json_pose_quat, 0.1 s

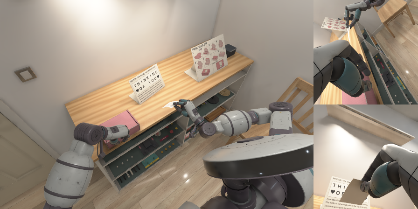R 645 -226 1033, 91 14 -38, 40 -19 90, 0, tips 22 49 153, 25 65 155, 8 56 79. L 627 186 1045, 21 0 -98, -1 100 0, 12, tips 21 -42 153, 30 -74 155, 6 -74 154. Base. Camera 152 284 1839, 53 -39 -75, -60 -80 -1
{"right": {"position": [0.645, -0.226, 1.033], "rotation": [0.307, 0.617, 0.556, 0.464], "gripper": 0.000, "thumb": [0.022, 0.049, 0.153], "index": [0.025, 0.065, 0.155], "middle": [0.008, 0.056, 0.079]}, "left": {"position": [0.627, 0.186, 1.045], "rotation": [0.106, -0.004, 0.994, -0.002], "gripper": 0.012, "thumb": [0.021, -0.042, 0.153], "index": [0.030, -0.074, 0.155], "middle": [0.006, -0.074, 0.154]}, "base": [0.000, 0.000, 0.000]}

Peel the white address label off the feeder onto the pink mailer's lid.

{"right": {"position": [0.646, -0.227, 1.033], "rotation": [0.306, 0.617, 0.556, 0.465], "thumb": [0.024, 0.054, 0.151], "index": [0.026, 0.060, 0.153], "middle": [0.009, 0.056, 0.079]}, "left": {"position": [0.627, 0.185, 1.045], "rotation": [0.105, -0.004, 0.994, -0.001], "gripper": 0.013, "thumb": [0.021, -0.041, 0.153], "middle": [0.006, -0.074, 0.155]}}
